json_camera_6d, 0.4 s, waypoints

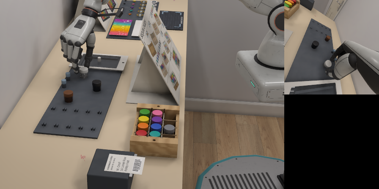R -236 -110 1849, -5 89 45, -51 37 -78, 23, tips 22 35 177, 22 98 178, 9 61 105, -14 57 94, -30 55 85. Base. Camera 859, 2 -87 -49
{"arm": {"position": [-0.236, -0.110, 1.849], "rotation": [0.859, 0.271, -0.434, -0.510, 0.369, -0.777], "gripper": 0.023, "thumb": [0.022, 0.035, 0.177], "index": [0.022, 0.098, 0.178], "middle": [0.009, 0.061, 0.105], "ring": [-0.014, 0.057, 0.094], "little": [-0.030, 0.055, 0.085]}, "base": [0.000, 0.000, 0.000]}

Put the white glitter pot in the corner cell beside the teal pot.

{"arm": {"position": [-0.236, -0.110, 1.849], "rotation": [0.863, 0.269, -0.427, -0.502, 0.370, -0.781], "gripper": 0.013, "thumb": [0.021, 0.043, 0.177], "index": [0.022, 0.090, 0.178], "middle": [0.009, 0.061, 0.106], "ring": [-0.014, 0.058, 0.094], "little": [-0.030, 0.055, 0.084]}, "base": [0.001, 0.000, -0.001]}
